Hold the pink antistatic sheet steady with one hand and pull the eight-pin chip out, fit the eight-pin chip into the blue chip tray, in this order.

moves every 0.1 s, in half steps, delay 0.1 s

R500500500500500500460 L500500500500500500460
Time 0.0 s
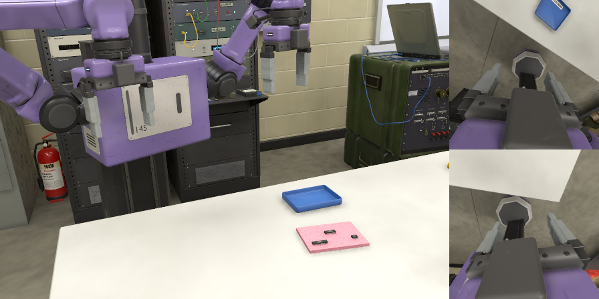C519 R450545421501600500421501438094e366494430 L531537458500600500421500439094e532484542

R512504496502502497460e506506490 L503504488498504499460
R532510489505504491460e515518472 L507510469492508498460
R562520479508508484460e530532451 L514520443489514495465
R590532468511512478460e547538439 L521532417485516493500
R611540460513514475482e561532443 L525540394482520491500
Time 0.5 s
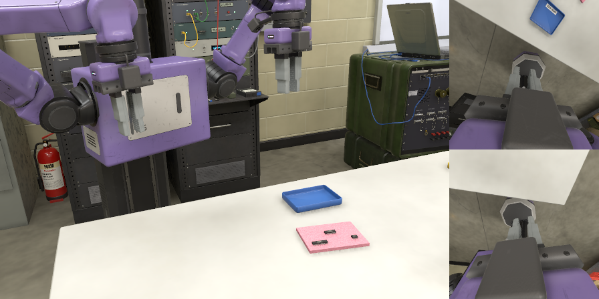C519 R457547419507600503419508441008e370497424 L533539451502600495418499443020e533486538

R625544453514514473500e575526450 L528544379479520492500
R635546452514514473500e584516462 L529546372479522492500
R638546451514514473500 L531548369479522492500
R641546450512516472500 L531550369479522492500
R639548449513516471500 L529550368477522491500
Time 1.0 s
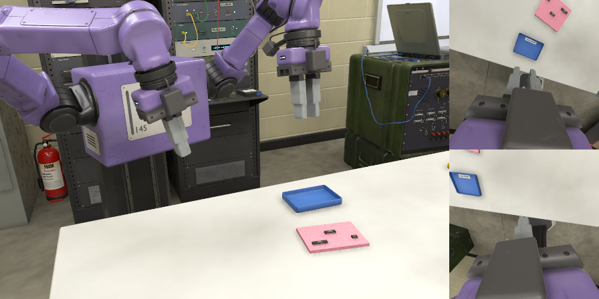C519 R484556409524596512417527451000e388501416 L539549426505598482410497456020e535494520

R639548449513516471500 L529552368477522491500
R637550448513514471500 L528556370477522491500
R636552450513514471500e592560472 L528562374477522491500
R636558450513514471500e592570477 L529568377477522491500
R630562453512516472500e587576481 L525574386477522491500
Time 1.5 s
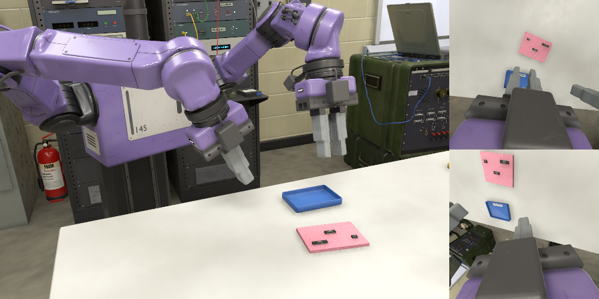C519 R511567399543589518419546463000e407511411 L545560401507594468404497471020e533508502

R620564457512516472500 L521578398477520491500
R600560463511516474500 L517576419480520490500
R579554471510514476500 L512568439482518491500
R555542480507510481500 L507552462485514493500
R535528489504506486500 L504534479
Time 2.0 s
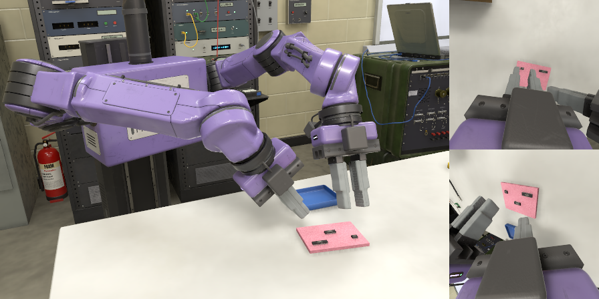C519 R531579392558579520425561475000e420524409 L548575385506589456401499485020e530522492

R518514494 L502518489
R508506498 L502508497
hold
hold
R500500500
hold
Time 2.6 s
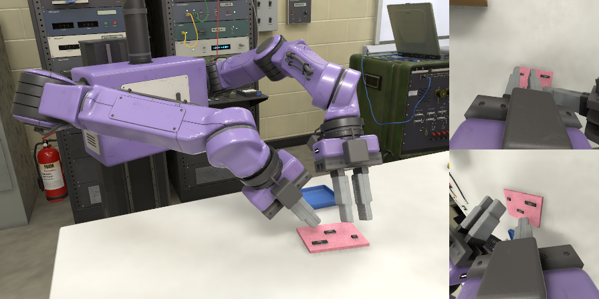C519 R533580391561577520427564476000e422527409 L548577383506588454401500486020e530524491

R500502500 L500502500
R500508496 L500514496
R502518492 L502526492
R502522492500502500500 L502534492
R501522494 L502534497
R501516498 L500528500
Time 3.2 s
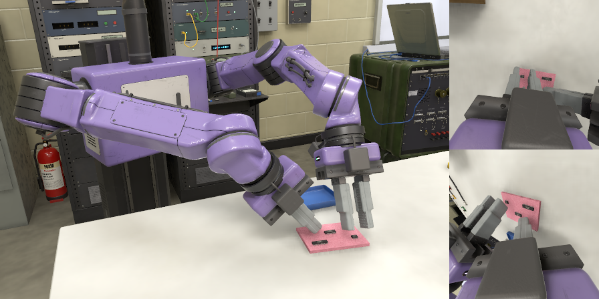C519 R533583390561577520427564477000e422528409 L549581382506588454401500486020e530526490

R500510500 L502518501
R499508502 Le505510503
hold
L500502500
hold
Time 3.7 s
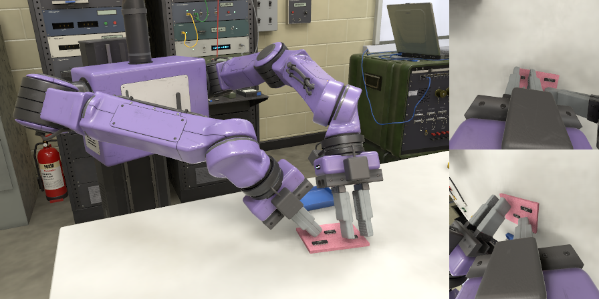C519 R533584389562576519427565477000e422529408 L549584382507588454401500486020e531528490

hold
L501500498500500500495
hold
L500502500500500500495
hold
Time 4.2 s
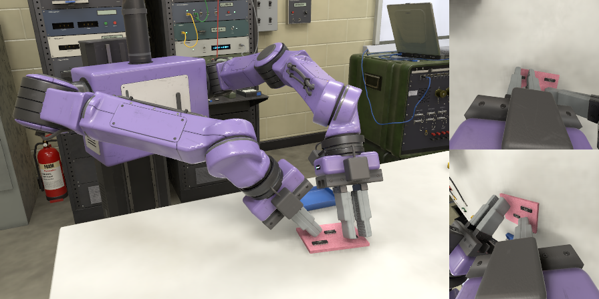C519 R533584389562576519427565477000e422529408 L549584382507588454401500486010e530528490

L500500500500500500497
hold
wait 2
L500498500500500500497
L500494500
L501490498
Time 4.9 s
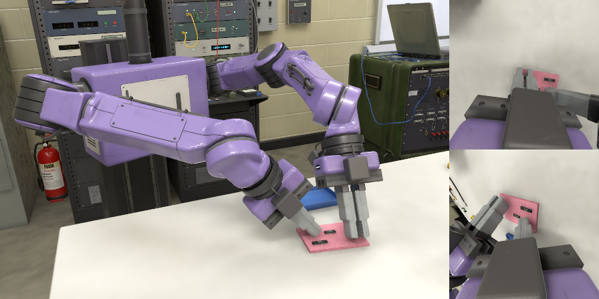C519 R533584389562576519427565477000e422529408 L549584382507588454401500486008e531528490

L501484498
L501478498
L498474499
L500472500
L500476500
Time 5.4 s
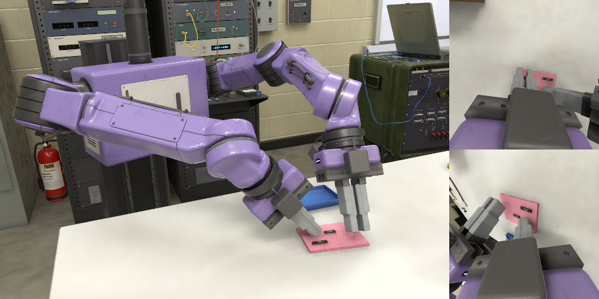C519 R533584389562576519427565477000e422529408 L549580382507588454401500486008e530526490

hold
hold
hold
R499506502 L499500502
R499492502 L497496517500498500500
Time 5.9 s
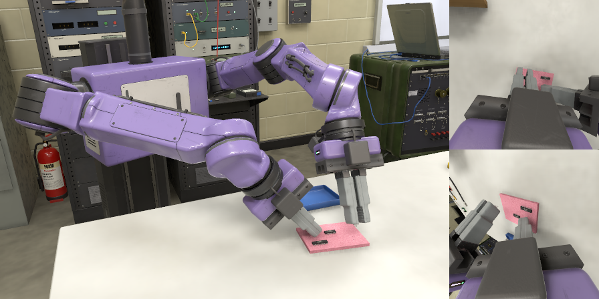C519 R533584389562576519427565477000e422529408 L549578382507588453401500486008e530526490

R497474501 L490490539500494500500
R488448497 L483486569500490500500
R474424493 L475484598500488500500
R453416485e452464494 L469492619500488500500e539402601
R435418479500500500530 L465502629502486501500e528410604
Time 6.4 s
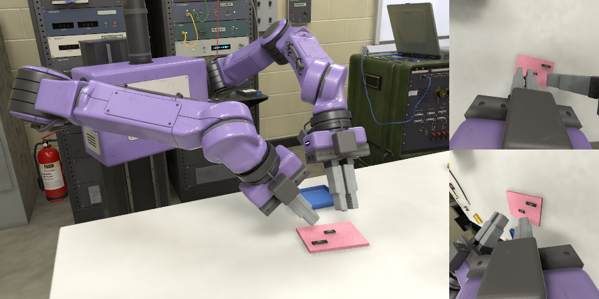C519 R530574388561577519427564477000e419523409 L545575396510588453402500480008e537510504

R430428476 L467516623502488501500
R435438476 L471524609503488502500
R449452483 L478526582
R462468489 L485524559
R480482495 L491516534
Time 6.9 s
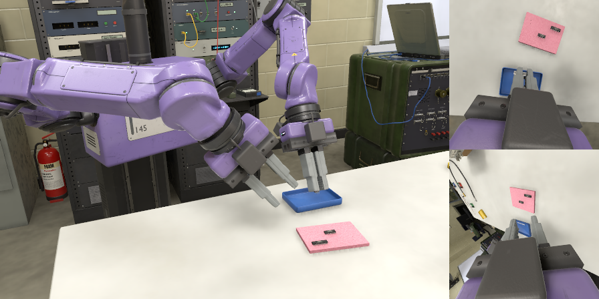C519 R518562385561577519427564477030e407518407 L540579416513588455404500473008e538498518

L497510517
R497498498
hold
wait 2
L500508500
L500514500
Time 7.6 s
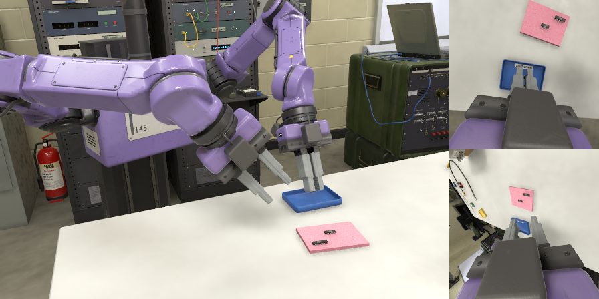C519 R517561384561577519427564477030e406518407 L539580418512589455404500473008e538498519

L500520500
L500518500
L500514500
L500510500
hold
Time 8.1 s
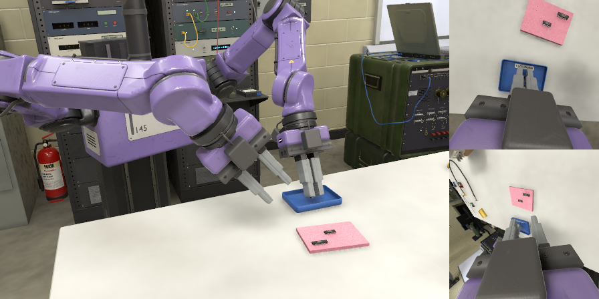C519 R517561384561577519427564477030e406518407 L539584418512589455404500473008e538498518

hold
hold
L500502500500500500514
hold
hold
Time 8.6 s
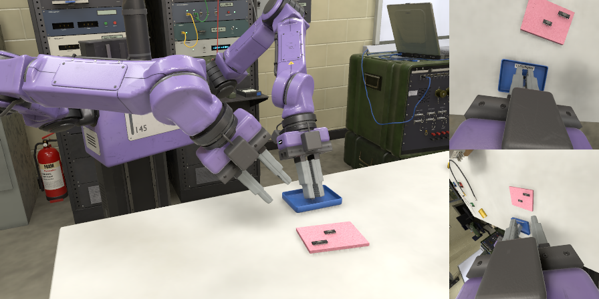C519 R517561384561577519427564477030e406518407 L539584418513589455404500473022e538498518

hold
L500492500
L499480502
L499454502e505490519
L497424505e503484530
L494402513e501476540
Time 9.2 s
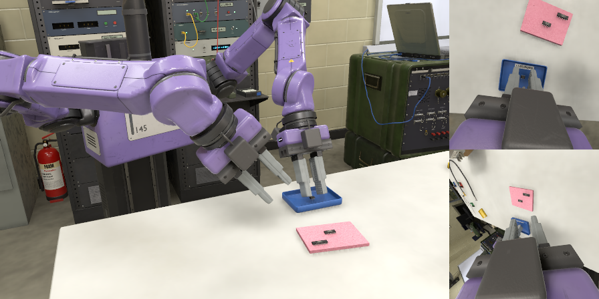C519 R517561384561577519427564477030e406518407 L539580418512589455404500473022e539497520

L492392525e496468552
L488402535e493468554
L486422538e493472550
L488450530
L493472519
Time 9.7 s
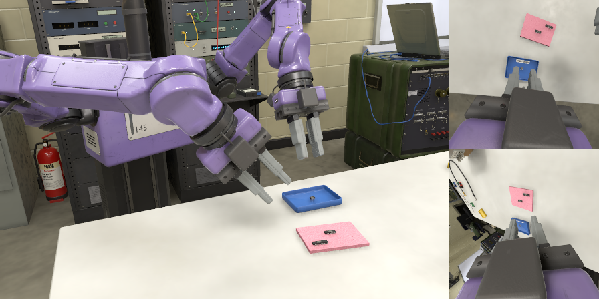C519 R517561384561577519427564477030e406518407 L537561424513588455404500473022e538491530

hold
L499498502
hold
hold
hold
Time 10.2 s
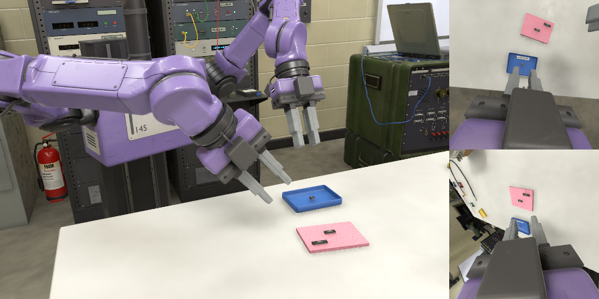C519 R517561384561577519427564477030e406518407 L537559425513589455404500473022e537491531

hold
hold
hold
hold
hold
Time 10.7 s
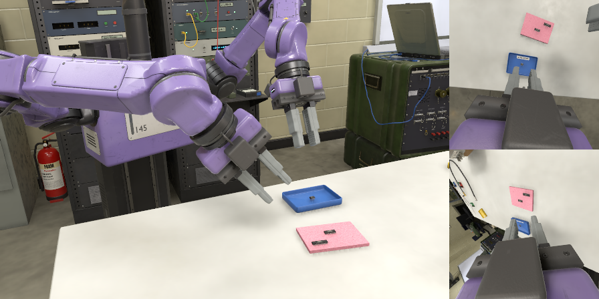C519 R517561384561577519427564477030e406518407 L537559425513589455404500473022e537491531

done
